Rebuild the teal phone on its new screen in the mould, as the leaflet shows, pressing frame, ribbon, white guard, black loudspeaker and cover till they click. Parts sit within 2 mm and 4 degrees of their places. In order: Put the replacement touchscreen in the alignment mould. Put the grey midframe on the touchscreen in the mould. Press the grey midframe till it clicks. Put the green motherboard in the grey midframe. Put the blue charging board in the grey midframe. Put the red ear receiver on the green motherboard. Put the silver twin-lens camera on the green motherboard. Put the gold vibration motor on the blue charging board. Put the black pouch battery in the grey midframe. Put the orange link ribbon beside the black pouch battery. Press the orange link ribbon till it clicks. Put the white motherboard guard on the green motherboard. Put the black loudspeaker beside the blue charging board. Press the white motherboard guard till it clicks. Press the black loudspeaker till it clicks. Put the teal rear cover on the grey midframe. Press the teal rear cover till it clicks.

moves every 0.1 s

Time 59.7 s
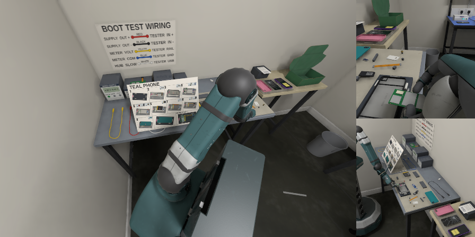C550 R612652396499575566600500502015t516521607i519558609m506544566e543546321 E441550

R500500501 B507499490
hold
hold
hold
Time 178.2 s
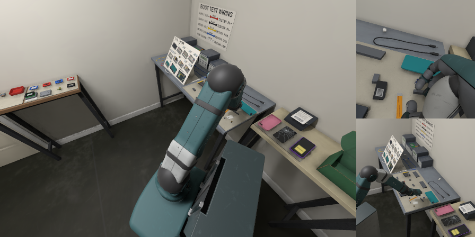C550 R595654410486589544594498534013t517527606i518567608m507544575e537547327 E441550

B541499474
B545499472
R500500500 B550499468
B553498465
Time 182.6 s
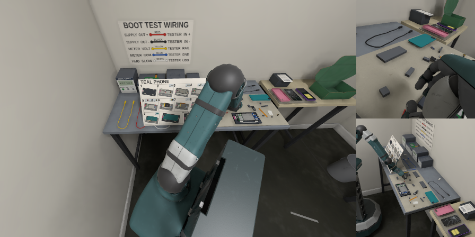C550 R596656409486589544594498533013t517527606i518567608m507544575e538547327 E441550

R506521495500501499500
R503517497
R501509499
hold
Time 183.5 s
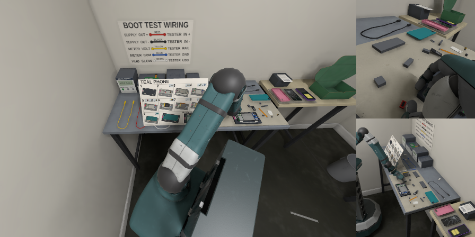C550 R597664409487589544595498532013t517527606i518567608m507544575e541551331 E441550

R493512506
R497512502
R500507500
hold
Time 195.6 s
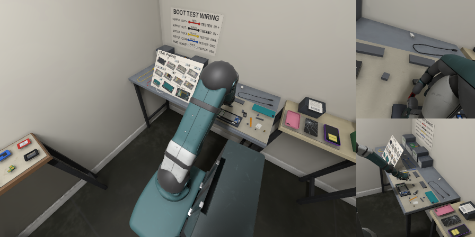C550 R584652417485593532586496552003t518532606i519555608m507544568e533546329 E441550

B429496551
B431496550
B434497548
B437497545
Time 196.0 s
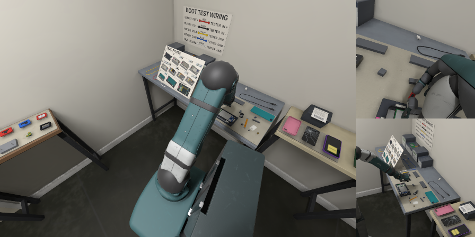C550 R584652417485593532586496552003t518532606i519555608m507544568e533546329 E441550

B440497544
B443497541
B447498537
B452498534
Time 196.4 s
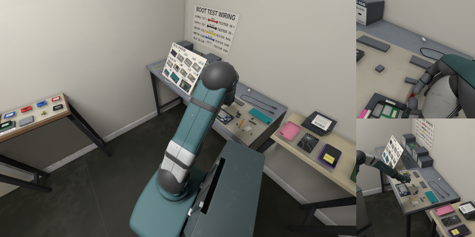C550 R584652417485593532586496552003t518532606i519555608m507544568e533546329 E441550

R500500500 B456498532
B461498529
B466499524
B471499519
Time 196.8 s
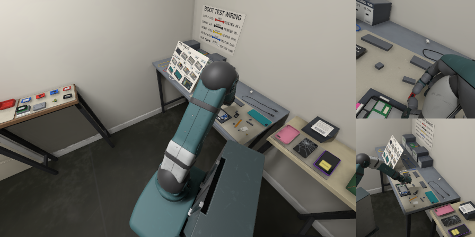C550 R584652417485593532586496552003t518532606i519555608m507544568e533546329 E441550

B476499515
R501500500 B482499512
B488499507
B493499504
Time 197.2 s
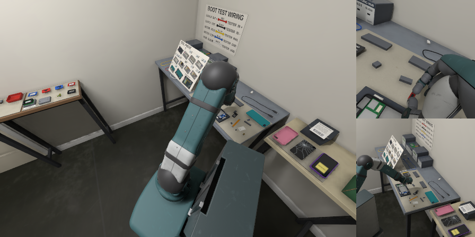C550 R585652416485594532586496552003t518532606i519555608m507544568e533546329 E441550

hold
hold
hold
R492501505500499500500 B500500500
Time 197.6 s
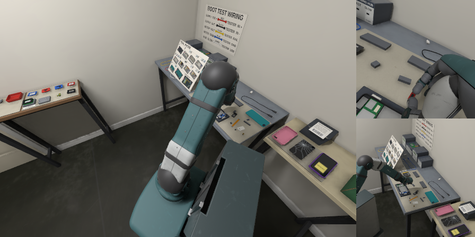C550 R585652416485594532586496552003t518532606i519555608m507544568e533546329 E441550

R483503511501497500500
R472506518501495501500
R464508522501494501500
R465512520501494501500
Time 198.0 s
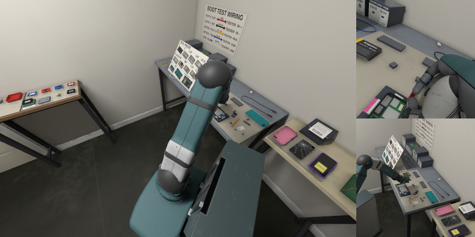C550 R574655423482593532582496557003t518532606i519555608m507544568e530547332 E441550

R471515515501495501500
R483516509
R493514504
R499508501501500500500
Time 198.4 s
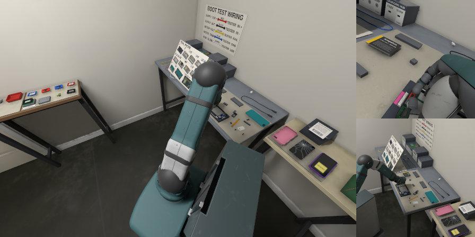C550 R566661427480593532579497561003t518532606i519555608m507544568e529550337 E441550

hold
hold
hold
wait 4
R501502500
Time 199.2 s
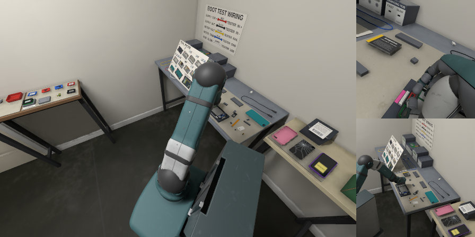C550 R566662427480592532580496560003t518532606i519555608m507544568e529550337 E441550

R501505499
R500504500
R499501501
hold
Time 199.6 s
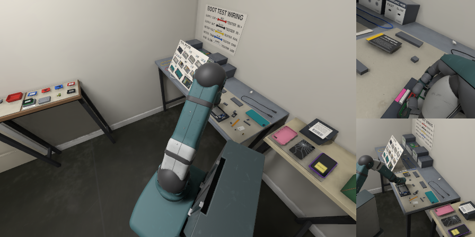C550 R566663427480592532580496560003t518532606i519555608m507544568e530551338 E441550

hold
hold
Ri500499500
Rt501500500i500499500
Rt500498500i500502500
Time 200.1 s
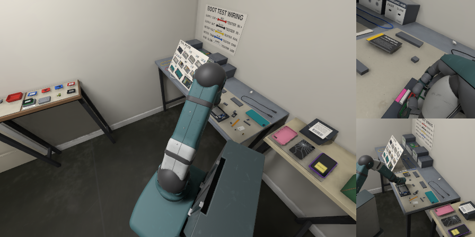C550 R566663427480592532580496561003t518532606i519556608m507544568e530551338 E441550

Rt500497500i500503500
Rt499498500i499506500m500500501
Rt499502500m500499503
Rt500503500m500499504
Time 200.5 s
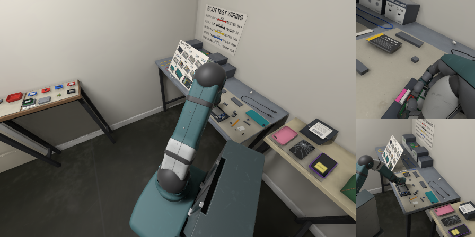C550 R566663427480592532580496561008t518530606i518561608m507544569e530551338 E441550

hold
Rt500501500m500500502
Rm500500502
hold
R500496500t500495501i500505500m500501502
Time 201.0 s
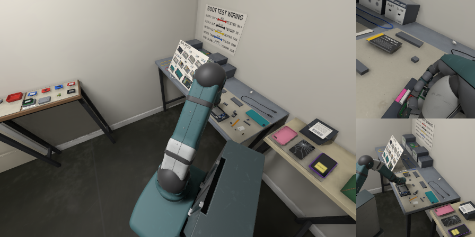C550 R566663427480592532580496561006t518532606i518562608m507543573e530551338 E441550

R501489500
R504485498499500500500t500496500
R508484496499500499500
R508488496
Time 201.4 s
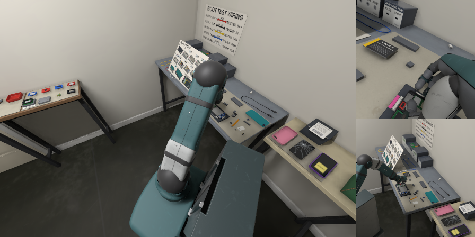C550 R568657426481593532580496560013t518527606i518567608m507544574e529548335 E441550

hold
R501499500500500500500
R500500500
hold
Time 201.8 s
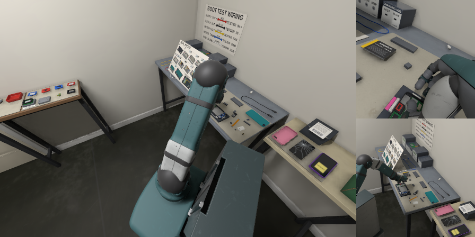C550 R569656426481593532580496560013t518527606i518567608m507544574e529548334 E441550

R498500502499497498500t500501500i500499499
R495499508496491494500
R491498514494483488500
R487497519492476483500
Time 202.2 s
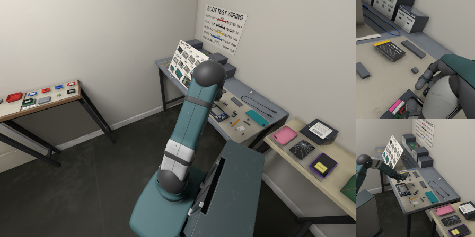C550 R567656430488597523567491574012t518528606i518566607m507544574e528549336 E441550

R483497521491472480500
R482496522491471479500
R481497521491470478500
R480497521491470478500
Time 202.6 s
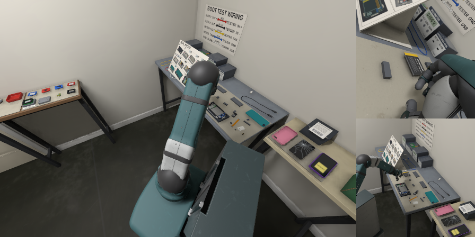C550 R560655438514599509524487596012t518528606i518566607m507544574e525551340 E441550

R479497520492471478500
R480498519493472478500
R482499516494475481500
R486499512495482486500
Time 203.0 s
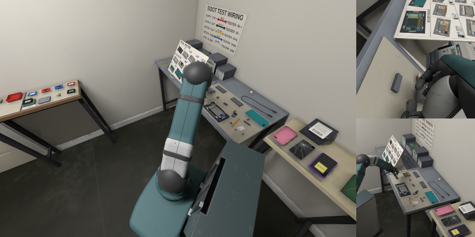C550 R553653445539592510483496598012t518528606i518566607m507544574e521553344 E441550

R491498508498489492500
hold
R499500501500499499500
hold
hold
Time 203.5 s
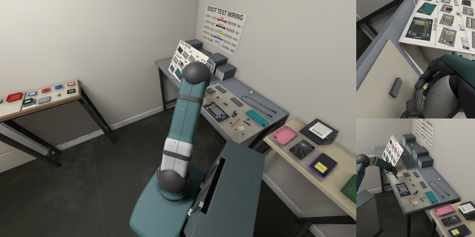C550 R552653447543590512476498597012t518528606i518566607m507544574e520554345 E441550

B496500495
B483500482
B468501466
R504499498 B459502455
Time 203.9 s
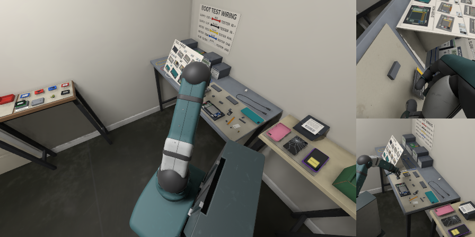C550 R553653447543590512477498597012t518528606i518566607m507544574e521554344 E441550

B460502456
R498500500 B471501469
B486500487
R497500501 B491500500
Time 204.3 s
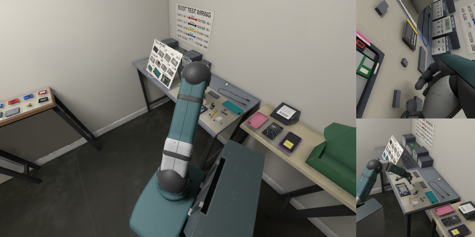C550 R552653447542590512477498597012t518528606i518566607m507544574e519554345 E441550

B484500507
B472500510
B460500512
R500500500 B451500514
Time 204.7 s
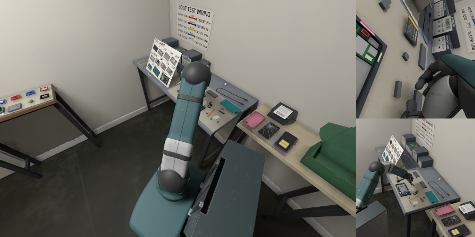C550 R552653447543590512477498597012t518528606i518566607m507544574e520554344 E441550

B444499517
B438499519
B434499518
B433499518
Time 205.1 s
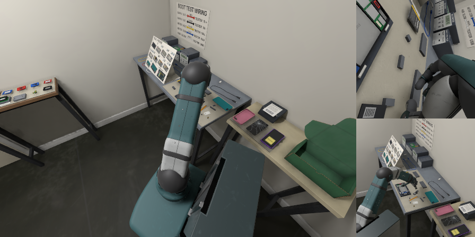C550 R552653447543590512477498597012t518528606i518566607m507544574e520554345 E441550

B434499519
B437499518
B443499517
B450499515
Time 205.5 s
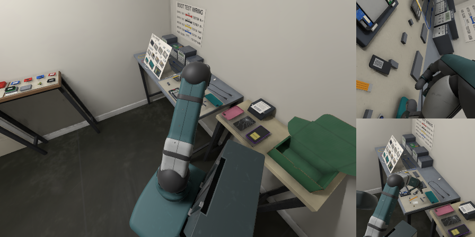C550 R552653447542590512476498597012t518528606i518566607m507544574e520554345 E441550

B459500511
B469500508
B481500506
B492500504
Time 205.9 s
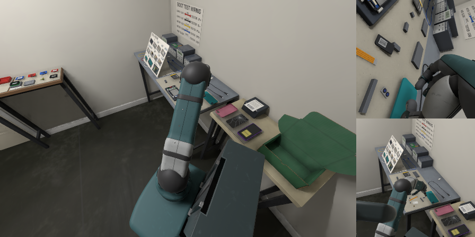C550 R552653447542590512476498597012t518528606i518566607m507544574e519554345 E441550

hold
hold
hold
hold
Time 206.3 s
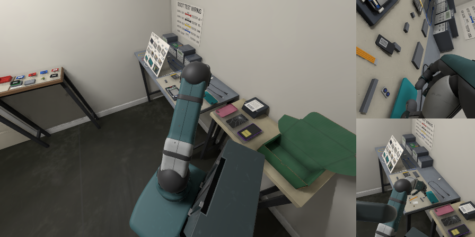C550 R552653447543590512476498597012t518528606i518566607m507544574e520554345 E441550

R493510503500500501500
R486519506500500502500
R488521505500500502500
R494516503
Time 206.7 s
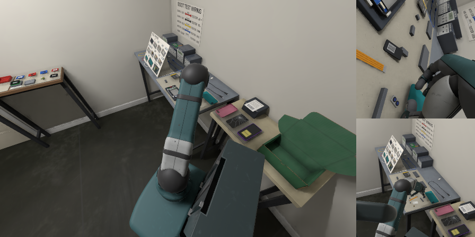C550 R548659448540591512476498597012t518528606i518566607m507544574e519557347 E441550

R498509501
hold
hold
R499500499
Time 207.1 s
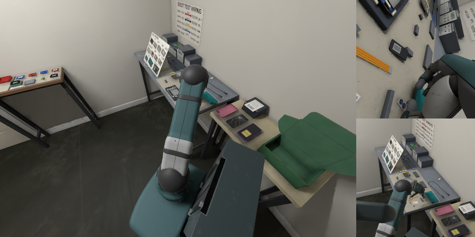C550 R548662449540591512476498597012t518528606i518566607m507544574e519558349 E441550

R500501499
R505506498
R509511497499500499500
R507513498
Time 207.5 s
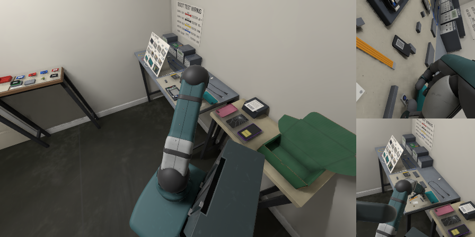C550 R549664448541591511477498597012t518528606i518566607m507544574e520559350 E441550

R502511500
R500507500
hold
hold
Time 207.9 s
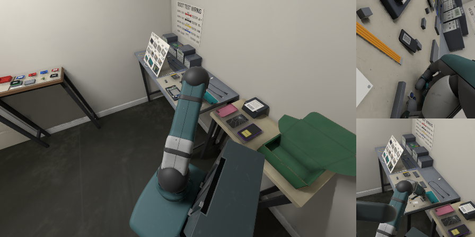C550 R550667448541590511477499597012t518528606i518566607m507544574e521561351 E441550

hold
Rt500504500i500496500
hold
Rt500504500i500496500
Ri501495500
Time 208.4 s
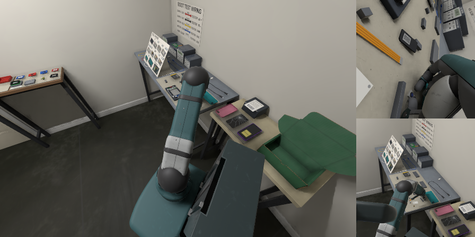C550 R550667448541590511477499597007t518531606i518562607m507544574e521561351 E441550

Rt500502500
Rt500502500i501495500
Rt500503500i500495500
Rt500503500
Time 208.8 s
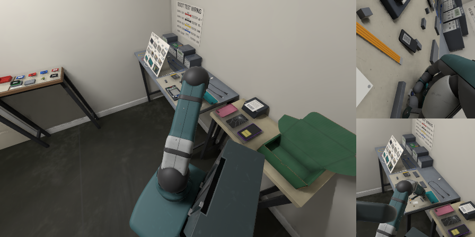C550 R550667448541590511477499597001t518534607i519557608m507544574e521561351 E441550

Rt500500499i499500500
Rt500501498i500498498m500500499
Rm500500497
Rt501502499i501497499
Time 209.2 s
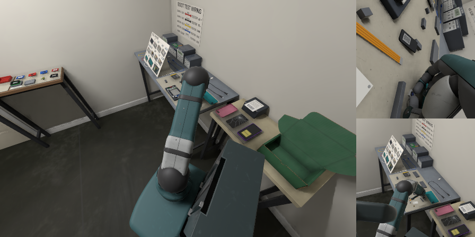C550 R550667448541590511477499597001t517534606i519556607m507544573e521561351 E441550

Rm500500497
Rt500502499m500500497
Rm500500497
R500499500m500500497
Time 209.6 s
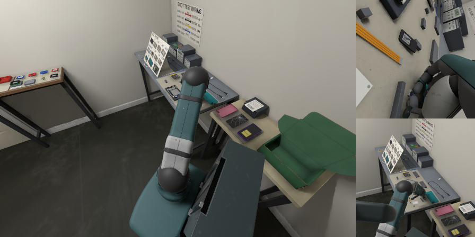C550 R550667448541590511477499597001t518534606i519556608m507544569e521561351 E441550

R500494500
R499485500
R497472503
R491465508500498500500
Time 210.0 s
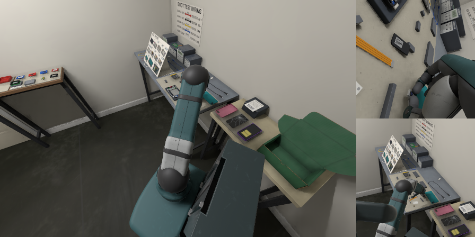C550 R549661448541590511476499597000t518534606i519556608m507544567e520558348 E441550

R476475522500496500500
R461491535500494501500t500502499i500498499m500500499
R452500541500493501500t500504501i500497501m499500507
R449501540501492501500
